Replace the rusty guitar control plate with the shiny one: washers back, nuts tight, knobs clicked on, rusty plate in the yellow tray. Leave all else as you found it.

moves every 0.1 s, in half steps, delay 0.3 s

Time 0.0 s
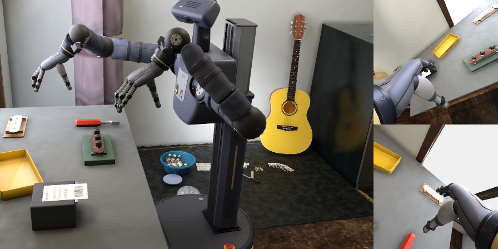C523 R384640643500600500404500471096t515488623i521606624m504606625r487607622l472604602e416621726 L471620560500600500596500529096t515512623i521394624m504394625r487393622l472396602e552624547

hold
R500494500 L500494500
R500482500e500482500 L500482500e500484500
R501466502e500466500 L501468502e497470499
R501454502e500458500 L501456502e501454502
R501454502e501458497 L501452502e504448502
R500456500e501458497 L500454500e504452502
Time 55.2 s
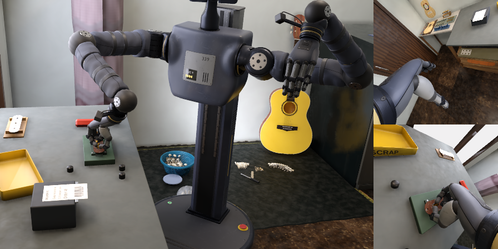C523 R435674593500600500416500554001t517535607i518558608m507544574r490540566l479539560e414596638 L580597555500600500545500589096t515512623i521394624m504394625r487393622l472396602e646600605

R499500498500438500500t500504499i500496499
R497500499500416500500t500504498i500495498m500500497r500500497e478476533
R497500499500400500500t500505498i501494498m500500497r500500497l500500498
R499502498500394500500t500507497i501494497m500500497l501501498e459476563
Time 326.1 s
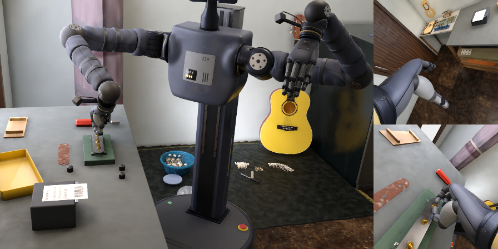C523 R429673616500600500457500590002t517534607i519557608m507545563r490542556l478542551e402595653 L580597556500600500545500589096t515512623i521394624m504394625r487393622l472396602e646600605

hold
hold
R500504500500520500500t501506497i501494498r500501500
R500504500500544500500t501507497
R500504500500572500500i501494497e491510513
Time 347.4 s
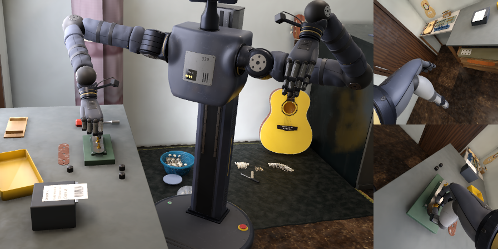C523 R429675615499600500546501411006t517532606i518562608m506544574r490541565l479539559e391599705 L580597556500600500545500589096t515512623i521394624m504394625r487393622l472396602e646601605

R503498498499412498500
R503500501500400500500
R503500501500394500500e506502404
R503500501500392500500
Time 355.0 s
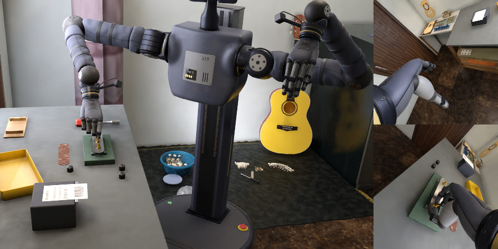C523 R429675615500600501532501405006t518532606i518562608m506543574r490540566l478539558e391597706 L580597556500600500545500589096t515512623i521394624m504394625r487393622l472396602e646601605

R503500501499422498500
R502498499499412498500
R503500501500398500500e501502415
R503500501500392500500
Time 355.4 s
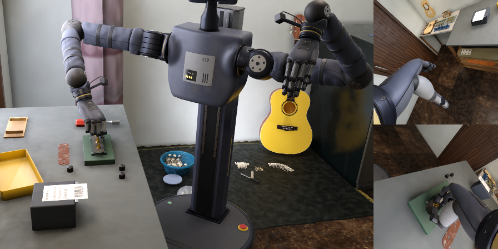C523 R429675615499600500577501436006t518532606i518562608m506543574r490540566l479539559e390601699 L580597556500600500545500589096t515512623i521394624m504394625r487393622l472396602e646600605

R503500501500392500500e514496402
R503502501500392500500
R501498502501392502500
R499500503501392502500e528492414
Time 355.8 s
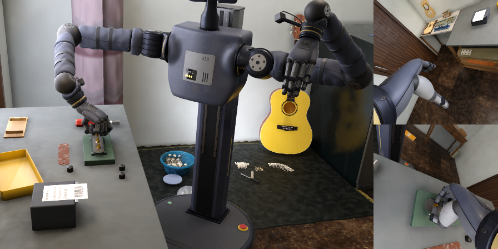C523 R429674615500600500600500498006t518532606i518562608m506543574r490540566l479539559e391602685 L580597556500600500545500589096t515512623i521394624m504394625r487393622l472396602e646601605

R499502503501392502500
R499500503499392503500e527488441
R498500504499392503500
R497500502501392502500e522482463
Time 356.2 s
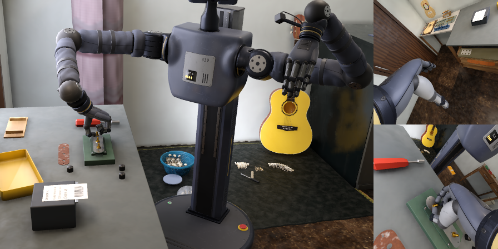C523 R430675616501600500569500572006t518532606i518562608m506543574r490540566l479539559e396601666 L580597556500600500545500589096t515512623i521394624m504394625r487393622l472396602e646600605

R498502501500394500500
R500498500500428500500
hold
R498500501
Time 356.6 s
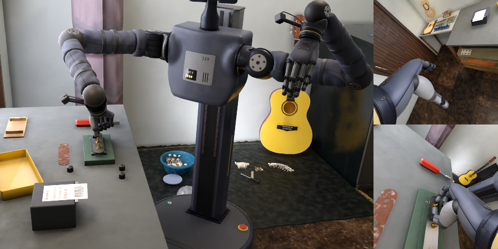C523 R430675616500600500483500599006t518532606i518562608m506543574r490540566l479539559e402598654 L580597556500600500545500589096t515512623i521394624m504394625r487393622l472396602e646601605

R497502499500500500500
hold
Rt500502500i500497500
R501500502500504500500t500505500i501495500
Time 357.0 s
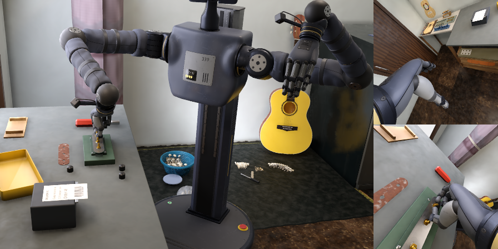C523 R429674616500600500462500593006t518532606i518562608m506543574r490540566l479539559e402598653 L580597556500600500545500589096t515512623i521394624m504394625r487393622l472396602e646601605

R501500502500508500500i501495500
R500500500498510501500t500502500i501495500
R500500500500512500500t500498500i500499500
R500500500500518500500t500500498i500497498m500500499r500500499
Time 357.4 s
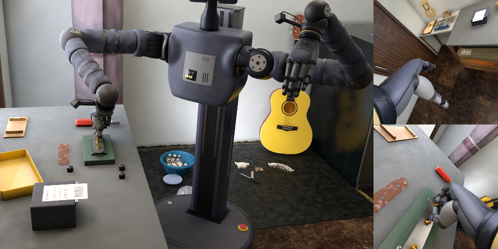C523 R429675616500600500464500593002t518534607i518559608m506543574r490540566l479539559e402598653 L580597556500600500545500589096t515512623i521394624m504394625r487393622l472396602e646601605

R500502500500526500500t500502498i500496497m500500497r500500497l500500498e500498500
R500502500500542500500
R502500499500558500500t501505499i501495498m500500497r500500497l500500497
R502500499500578500500t501505498i501494497m500500497r500500497
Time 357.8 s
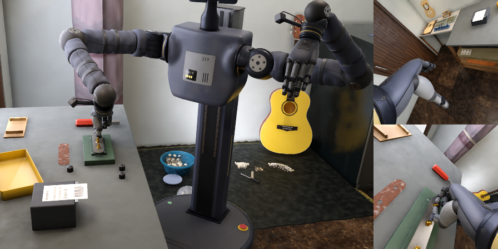C523 R429674616500600500473500596002t517534607i519557608m506543574r490540566l479539559e402599654 L580597556500600500545500589096t515512623i521394624m504394625r487393622l472396602e646601605

R499500498500596500500t500506498i501493497m500500497r500500497l501501498e480510539
R499502498499604498500m500500497r500500497l501501498
R499502498500604500500e472506565
R499502498500604500500m500500497r500500497l500500498
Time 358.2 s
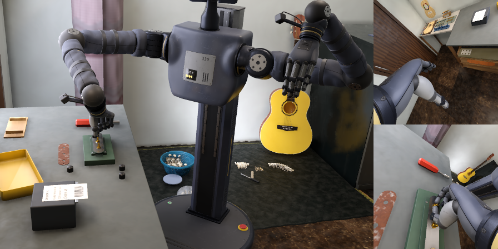C523 R430674616500600500517500599001t518534606i518557608m506544570r490540562l479539556e400600657 L580597555500600500545500589096t515512623i521394624m504394625r487393622l472396602e646601605

R499502498500606500500e475504580
R498502501498606501500m500500497r500501497l500500498
R498502501498604501500e483498593
R498502501499604498500
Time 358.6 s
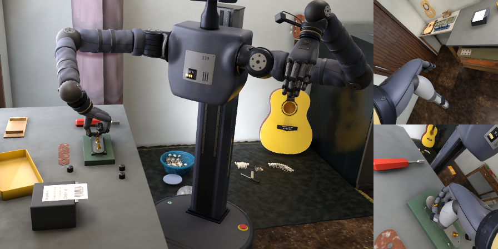C523 R430674615500600501588500548001t517534606i518557608m506544566r490540559l479540554e393602674 L580597556500600500545500589096t515512623i521394624m504394625r487393622l472396602e645601605

R498502501499604498500m500501498r499501499l500501499
R498502501498596501500e500494583
R499502503498584501500
R499502503500576500500t501506497r500502499l500501499
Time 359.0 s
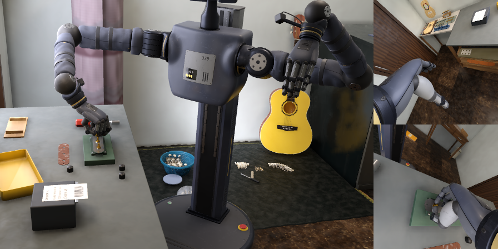C523 R429674615500600501598500479001t517534606i518557608m506544564r490541557l479540552e390602689 L580597556500600500545500589096t515512623i521394624m504394625r487393622l472396602e645601605

R499502503500568500500
R501502502498564501500e501508532
R502502503498564501500
R502502503501564502500
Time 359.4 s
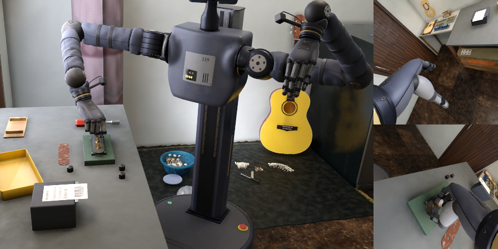C523 R429674615500600501563501422002t517534606i518557609m506545563r490542556l478541551e391601704 L580597556500600500545500589096t515512623i521394624m504394625r487393622l472396602e646600605

R502502503501564502500
R502502503499564503500
R502502503499570503500
R502502503500582500500
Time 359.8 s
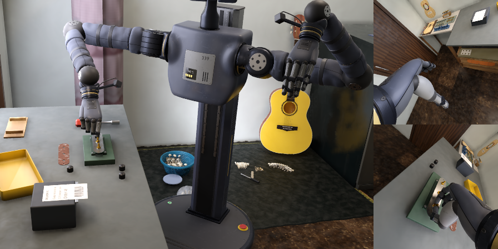C523 R429674615501600501512501401002t517534606i518557609m506545563r490543556l478542551e391603708 L580597555500600500545500589096t515512623i521394624m504394625r487393622l472396602e645601605

R503502501500592500500e495502413
R503502501501598502500
R504500502501602502500e511502375
R503502501501606502500
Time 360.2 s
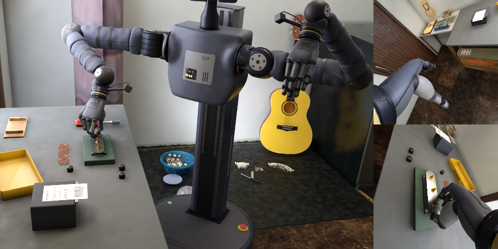C523 R428675615501600500455501411002t517534606i518557608m506545563r490543556l478542551e390605696 L580597556500600500545500589096t515512623i521394624m504394625r487393622l472396602e645601605

R503500501502592503500
R503500501502550503500
R502500499501514502500
hold
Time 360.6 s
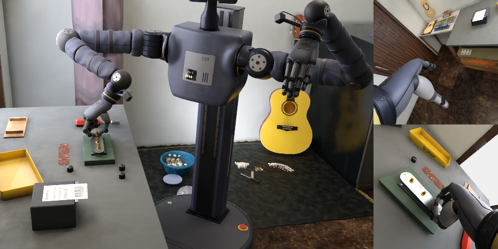C523 R428675616501600499405501468002t517534606i518557608m506545563r490543556l478542551e393607673 L580597556500600500545500589096t515512623i521394624m504394625r487393622l472396602e646601605

hold
R502500499501494502500t501504498i501495497
R502500499500484500500t500501500i500499500
R501500497500452500500t500499500i500501500e491488539
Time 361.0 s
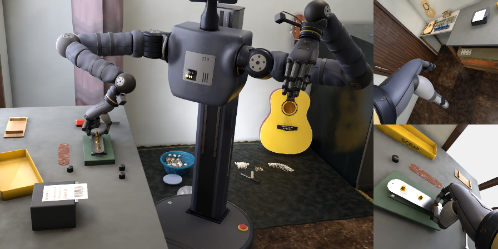C523 R428675616501600500402500482002t517534606i518557609m506545563r490543556l478542551e394607671 L580597556500600500545500589096t515512623i521394624m504394625r487393622l472396602e646601605

R501502497500422500500t500497500i500503500
R500502500500410500500t500496501i499504500
R500500500500408500500t500497500e487490607
R500500500500408500500t500499500i499503500m500500501
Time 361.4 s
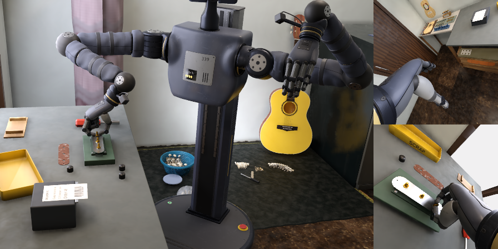C523 R429675615500600500410500457003t517534606i518557609m506545563r490543556l478542551e391606680 L580597555500600500545500589096t515512623i521394624m504394625r487393622l472396602e646601605

R502500499497408499500t500501500i500503500m500499504r500499502l500499501
R500500500497414499500t500501500i500502500m500499505
R500498500500420500500i500501500m500499505
R500500500500426500500r500500502l500500501
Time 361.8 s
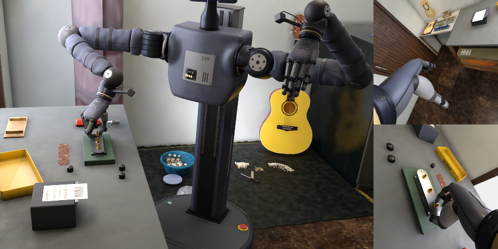C523 R429675615500600501450501413008t517530606i518561608m506545563r490543556l478542551e390604696 L580597556500600500545500589096t515512623i521394624m504394625r487393622l472396602e646601605

R499500498499432498500m500500503l501499505e503486512
R499498498499436498500m500500504r500497504
R501500497500438500500m500500503r500497504
R502502499500436500500m500500503r500498504l501499503
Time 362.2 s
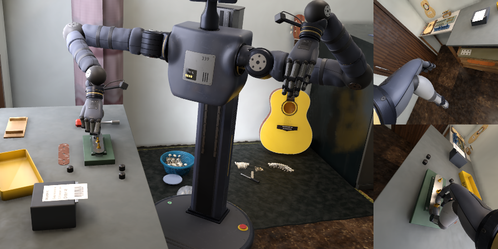C523 R429675615500600501510501401007t517531606i518563608m506543568r490542558l478541552e391604708 L580597556500600500545500589096t515512623i521394624m504394625r487393622l472396602e646601605

R503500501500438500500i500499500e496514479
R503498501499458498500m500500502r500500502l500500502
R501498502499482498500r500500502l500500502
hold
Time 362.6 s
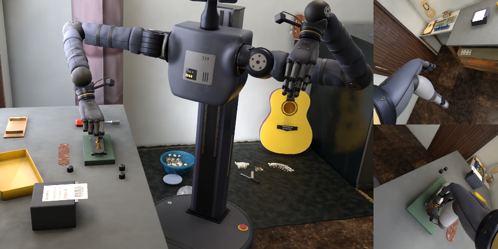C523 R429675615500600500560501420007t517531606i518563608m506543572r490539563l479539557e391603704 L580597555500600500545500589096t515512623i521394624m504394625r487393622l472396602e646601605

hold
Rt500502500i500497500r500501501
R500502500t501505500i501495500
Ri501495500
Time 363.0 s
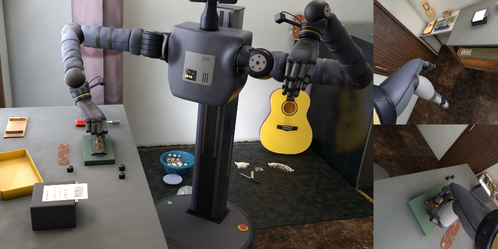C523 R429674615500600500570500429006t517531606i518562608m507543574r490539565l479539559e390604703 L580597556500600500545500589096t515512623i521394624m504394625r487393622l472396602e646601605

Ri501495500
Rt500498500i500495500
Rt500500499i500498499
Rt501508495i502491494m500500498r500500498l500500498
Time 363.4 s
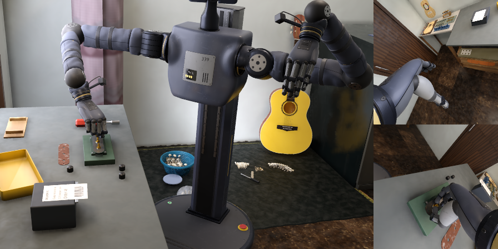C523 R429675615500600500570500429001t517534607i519557608m507543574r490540566l479539560e390604703 L580597556500600500545500589096t515512623i521394624m504394625r487393622l472396602e646601605

Rt502517490i503485489m500500497r500500497l501500497
Rt503520488i504482487m500500497
R501500502500502500500m500500497r500500497l501501497
R501500502500504500500t502521487i503480486m500500497r500500497
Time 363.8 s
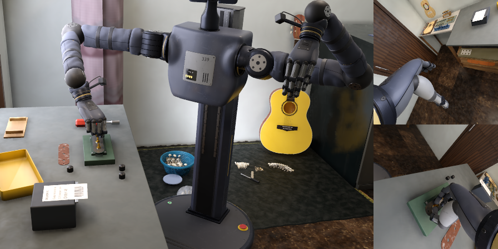C523 R429675615500600500570500429001t518534606i519556608m507543573r490540565l478539559e390604703 L580597555500600500545500589096t515512623i521394624m504394625r487393622l472396602e646601605

R500502500500508500500m500500497l500500498
R500502500500512500500m500500497r500500497l500500498
R500502500500522500500
R498504501500534500500i504480485m500500497r500501497l500501498
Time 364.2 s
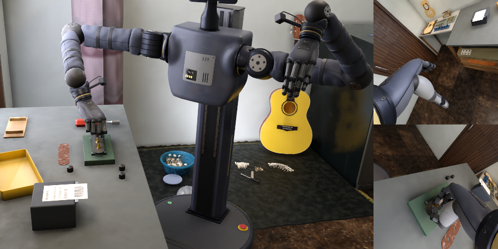C523 R429674615500600500569500427001t517534607i519556609m507543569r490540561l479540555e390604704 L580597556500600500545500589096t515512623i521394624m504394625r487393622l472396602e646601605

R498506501501548502500
R499508503501558502500
R499508503500566500500t503521487m500501498r499501498l500501498
R499508503502570499500
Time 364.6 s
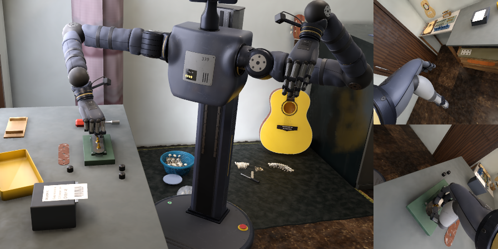C523 R429674615500600500556500417001t517534607i519556609m507543566r490540559l479540554e391604706 L580597556500600500545500589096t515512623i521394624m504394625r487393622l472396602e646601605

R499508503502574499500
R499506503500578500500m500501499r500502499
R499506503498580501500
R499506503500582500500
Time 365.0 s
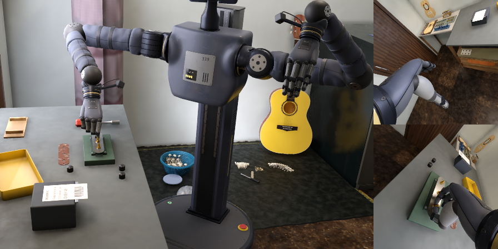C523 R429674615500600501511501401001t517534607i519556609m507544564r490542556l478541551e391605708 L580597556500600500545500589096t515512623i521394624m504394625r487393622l472396602e646601605

R499506503500582500500
R500506504500582500500
R500506504500558500500
hold
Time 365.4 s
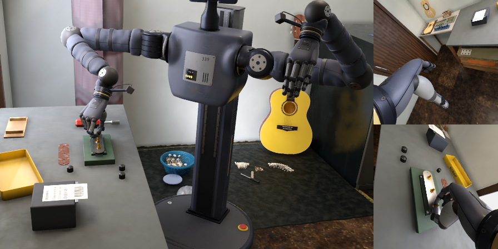C523 R429674615500600500453500412002t516534607i519556609m507545563r490543556l478542551e390607699 L580597556500600500545500589096t515512623i521394624m504394625r487393622l472396602e646601605

R499506503502506499500
hold
Rt506519488i504481486
Rt503509496i502490495
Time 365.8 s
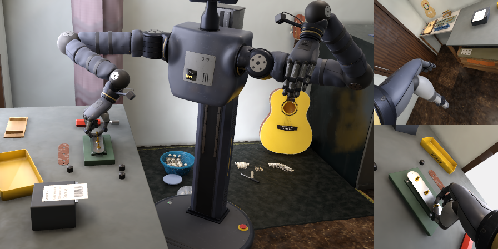C523 R429674615500600499422499437002t514534607i519557609m507545563r490543556l478542551e390609686 L580597555500600500545500589096t515512623i521394624m504394625r487393622l472396602e646601605

R499502506t500499500i500500501
Rt500498500i500502500
Rt499496500i498504500
R501502502t499495500i499505500
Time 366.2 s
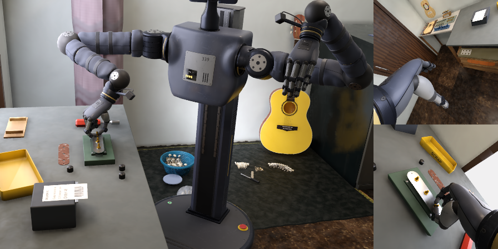C523 R429674615500600500422500437002t515534607i520556609m507545563r490543556l478542551e390609686 L580597556500600500545500589096t515512623i521394624m504394625r487393622l472396602e646601605

Rt501497500i499507500m500499504r500499502l500499501
Rt502500500i499506499m500498507r500498506l501498505
Rt503501500i500502499m500498507r500498504l500499504
Rm500500506r500497504l500499503
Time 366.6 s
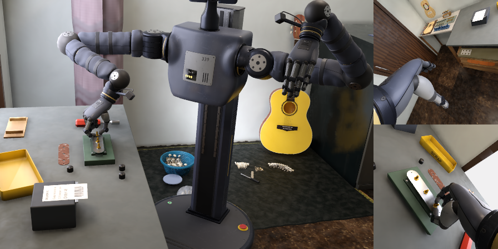C523 R429675616500600500422500438009t514530607i518562609m507545563r490543556l478541551e390609686 L580597556500600500545500589096t515512623i521394624m504394625r487393622l472396602e646601605

Ri500499500m500500505r500498504l500500502
Rt501502500i500498500r500499506l501499505
R500500500500470500500t501505500i500495500
R500500500500430500500i500495500
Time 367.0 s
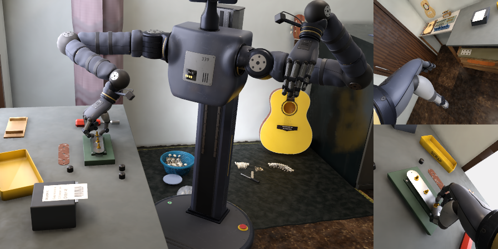C523 R429675616500600500422500438008t517530607i518564608m507543572r490540562l478540556e390609686 L580597556500600500545500589096t515512623i521394624m504394625r487393622l472396602e646601605

R498498501498436501500i500495500
R498498501498470501500t500498499i500499499
R499500498500494500500t500506495i502491494m500500499r500501498l500500498
R501500497500504500500t501513492i503486491m500500497r500500497
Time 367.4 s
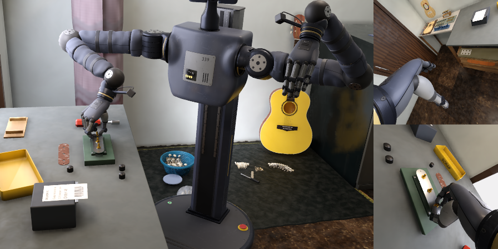C523 R429675616500600500448500415003t518534607i518560609m507543574r490540566l479539560e390609697 L580597556500600500545500589096t515512623i521394624m504394625r487393622l472396602e646601605

R500500500500508500500l501500497
R500500500499512498500t502514493i503487493m500500497r500500497l501501497
R500502500500518500500t502515492i503485492m500500497r500500497e500496477
R500504500500526500500t502514492i503486492m500500497r500500497l500500498
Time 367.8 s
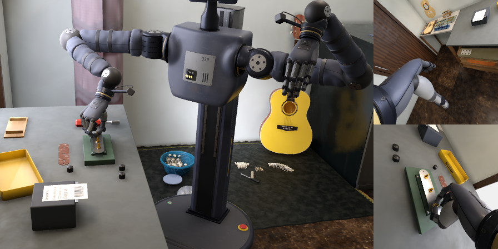C523 R429675615500600500449500414001t518534606i519557607m507543572r490540564l479539558e390609698 L580597555500600500545500589096t515512623i521394624m504394625r487393622l472396602e646601605

R501506502500534500500t503517490i504484490m500500497r500500497l500500498
R499506503500540500500m500500497l500500498
R499506503502544499500t505518489i504483489m500500497r500501497l500501498
R499506503502548499500l500501498
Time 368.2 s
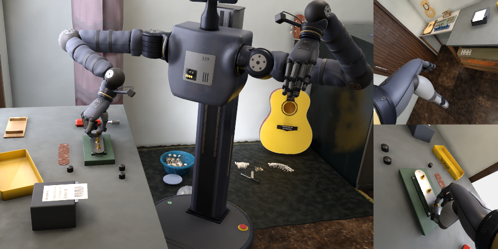C523 R429674615500600500436500423001t516534606i518557608m507543568r490540561l479540555e390608693 L580597556500600500545500589096t515512623i521394624m504394625r487393622l472396602e646601605

R500506504501536502500t507519488i504482488m500501498
R500506504501516502500t507520488r500501498
Rt508520487i504481487l500501499
Rm500501499
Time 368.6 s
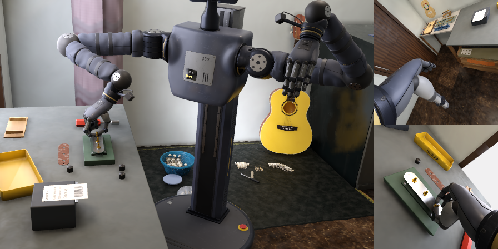C523 R429674615500600499415500448001t513534606i518557608m507543565r490541558l478541553e391610683 L580597555500600500545500589096t515512623i521394624m504394625r487393622l472396602e646601605

Rt507519489i503483489r499501499
R498504504t503509496i501492496r500501500
R498502504t500499500i499500500m500499501r500500501l500499501
Rt500498500i500502500
Rt500496500i500503500r500499500
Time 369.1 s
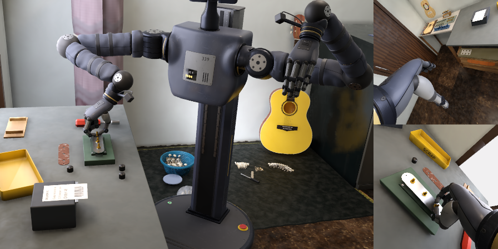C523 R429674615500600500413499450002t514534607i519557608m507545563r490542556l478542551e391611681 L580597555500600500545500589096t515512623i521394624m504394625r487393622l472396602e646601605

R499500503t500496500i500504500
Rt501498500i499504500m500500504r500500502l500500502e499490498
Rt503500500m500500506r500500504
Rm500500506r500499504l501499505
